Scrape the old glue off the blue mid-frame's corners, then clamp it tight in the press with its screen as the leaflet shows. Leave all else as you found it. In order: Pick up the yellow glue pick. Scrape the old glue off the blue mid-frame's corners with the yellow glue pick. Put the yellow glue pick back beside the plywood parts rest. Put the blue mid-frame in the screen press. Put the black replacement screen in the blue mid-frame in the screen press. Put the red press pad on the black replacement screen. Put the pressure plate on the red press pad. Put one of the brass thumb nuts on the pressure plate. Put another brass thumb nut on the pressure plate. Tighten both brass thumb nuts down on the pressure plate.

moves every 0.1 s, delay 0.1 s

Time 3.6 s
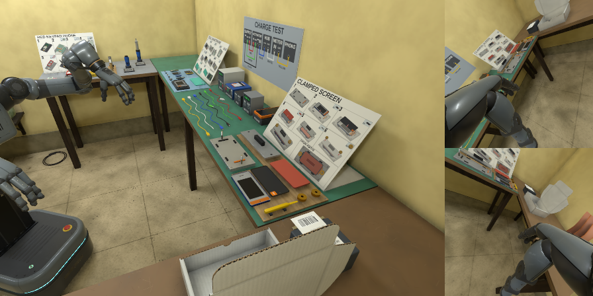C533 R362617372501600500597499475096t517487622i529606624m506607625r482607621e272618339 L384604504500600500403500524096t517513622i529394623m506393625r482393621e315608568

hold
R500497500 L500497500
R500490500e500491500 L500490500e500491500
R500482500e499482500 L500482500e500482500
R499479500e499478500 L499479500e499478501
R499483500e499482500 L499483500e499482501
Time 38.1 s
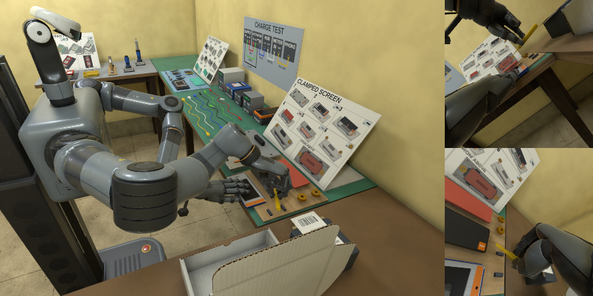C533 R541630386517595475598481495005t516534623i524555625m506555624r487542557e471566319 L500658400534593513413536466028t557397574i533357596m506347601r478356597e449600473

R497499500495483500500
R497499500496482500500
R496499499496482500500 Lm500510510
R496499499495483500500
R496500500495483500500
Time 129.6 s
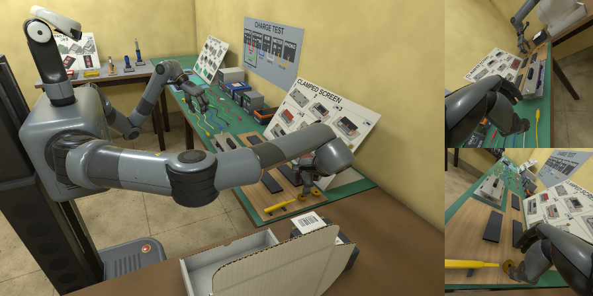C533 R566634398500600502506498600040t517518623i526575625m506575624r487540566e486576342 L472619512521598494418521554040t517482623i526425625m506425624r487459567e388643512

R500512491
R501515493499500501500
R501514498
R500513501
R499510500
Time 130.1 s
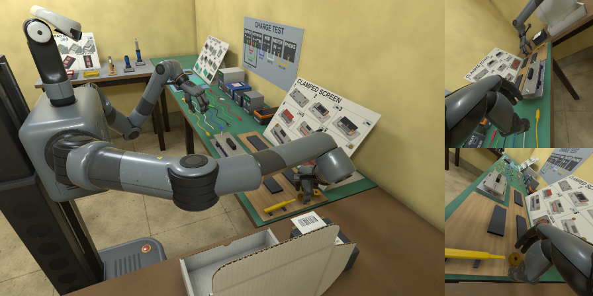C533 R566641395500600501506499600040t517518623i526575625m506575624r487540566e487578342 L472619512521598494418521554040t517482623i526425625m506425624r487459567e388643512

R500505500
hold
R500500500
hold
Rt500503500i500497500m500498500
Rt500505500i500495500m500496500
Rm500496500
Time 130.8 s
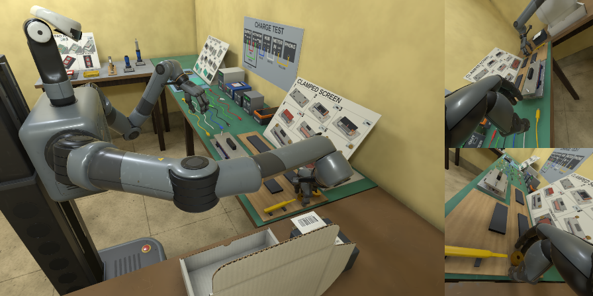C533 R566643395500600501506499600040t517518623i526575625m506575624r487540566e487580342 L472619512521598494418521554040t517482623i526425625m506425624r487459567e388643512

Rt500504500i500495500m500496500
Rt500503500i500495500m500496500
Rt500503500i500495500m500496500
Rt500503500i500495500m500496500
Rt500504500i499495500m500496500
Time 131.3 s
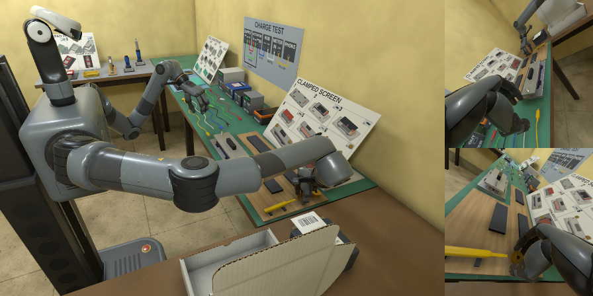C533 R566643395500600501506499600026t517525623i525567625m506568624r487540566e487580342 L472619512521598494418521554040t517482623i526425625m506425624r487459567e388643512

R500500500500499500500t500499500i500499500m500495500
Rt501513497i499493498m500495498r500500499
R500500500t503528490i499486495m500489495r500500497
R500496500t503532488i499485494m500488494
R499490500t503526491i499487495m500489495r500500497
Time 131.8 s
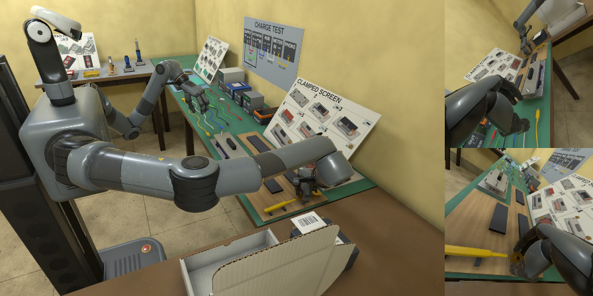C533 R566643395500600501505499600022t517526623i525564625m506565624r487540566e487580342 L472619512521598494418521554040t517482623i526425625m506425624r487459567e388643512

R499482500t503526491i499485495m500487495r500500497
R499475500e497486498
R498469503r500500497
R494468509500501500500
R486477520r500501497
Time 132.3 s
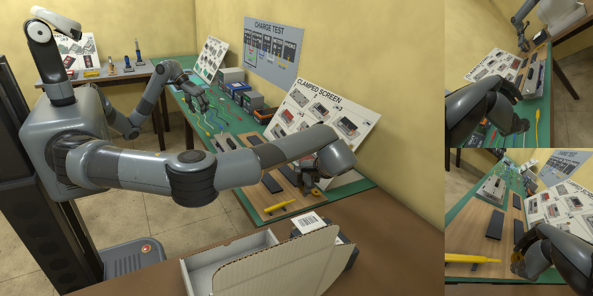C533 R565633396500600501505499600020t516528623i525564624m506565624r487540561e486575341 L472619512521598494418521554040t517482623i526425625m506425624r487459567e388643512

R477488532500501500500
R472495540499501500500e494488494
R469498544t504529490i499485495m500486494r500501499e497488499
R468500545500501500500t505532487i499483494m500485493r500501499e499490502
R468501545500502500500t505531488r500501499
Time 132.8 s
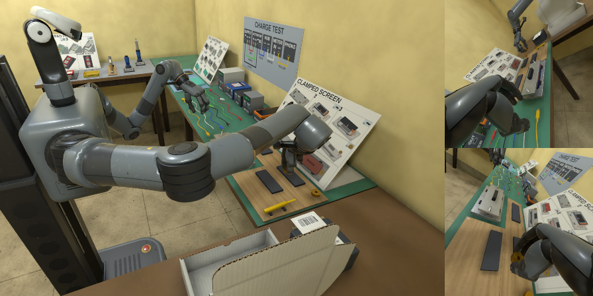C533 R555626411500600501507499600020t516528623i525564624m506565624r487541558e484568338 L472619512521598494418521554040t517482623i526425625m506425624r487459567e388643512

R469500545t504528490i499484495m500486494r500501499
R469499546500501500500
R469500545500501500500t504527490i499485495m500487495e503490516
R469501545500501499500e503489519
R469500545500501499500t504528489m500487494e503490521
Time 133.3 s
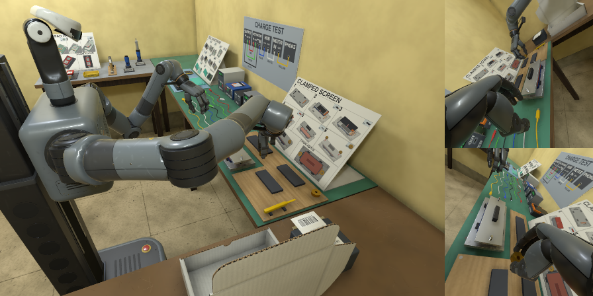C533 R537626438500600501510499600020t517528623i525564625m506565624r486543556e485564344 L472619512521598494418521554040t517482623i526425625m506425624r487459567e388643512

R468500545500502500500t503527491m500487495e504492524
R469500545e503491527
R469501545500501499500t503528489m500486494e502491530
R469500545500502499500t504532487i499483494m500485493e501491532
R469500546t505535485i498481493m500483492e499491535
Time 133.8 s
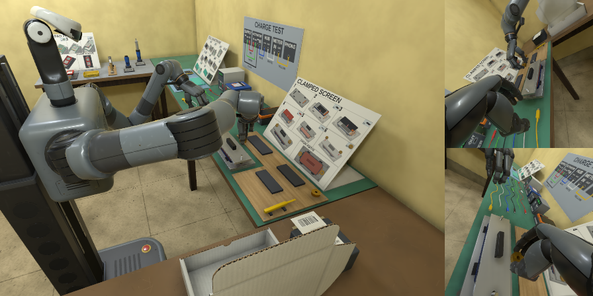C533 R520626463500600500512500599020t517528623i525564625m506565624r486543556e487559358 L472619512521598494418521554040t517482623i526425625m506425624r487459567e388643512

R469500545501501500500t505537483i498480492m500482491
R470500544501501499500
R473501539t505536484
R478502532500501500500e494496530
R486505520e495498520
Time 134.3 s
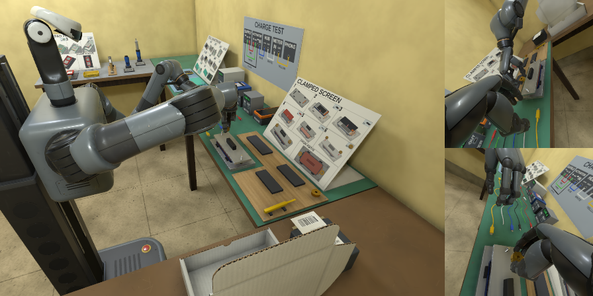C533 R504626487500600501513499599019t516529623i525564625m506565624r486543556e485556377 L472619512521598494418521554040t517482623i526425625m506425624r487459567e388643512

R494508510t505533486i499482493m500484493
R499507502t505532487
Rt504526491i499485495m500487495
R499500499501500500500
hold
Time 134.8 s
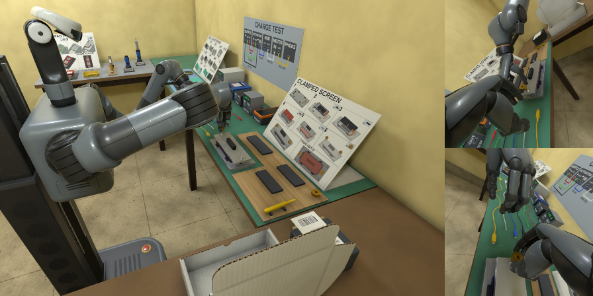C533 R500629492500600501514499599020t517528623i525564625m506565624r486543556e484557383 L472619512521598494418521554040t517482623i526425625m506425624r487459567e388643512

hold
hold
hold
R502501500
R504502500
R503504499
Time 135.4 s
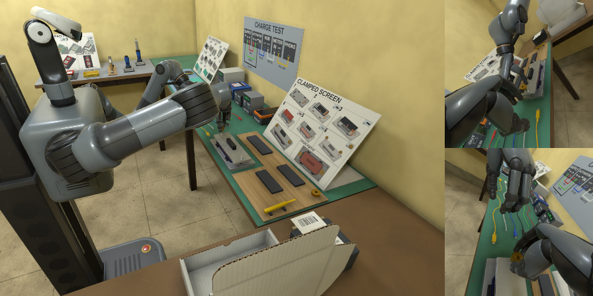C533 R500629492500600501514499599020t517528623i525564625m506564624r486543556e484557383 L472619512521598494418521554040t517482623i526425625m506425624r487459567e388643512

R501506499
R500509500
R500511501t503530488i499484494m500486493
R500506500t503527490i499486495m500488494
R500502500t503529489i499485495m500487494
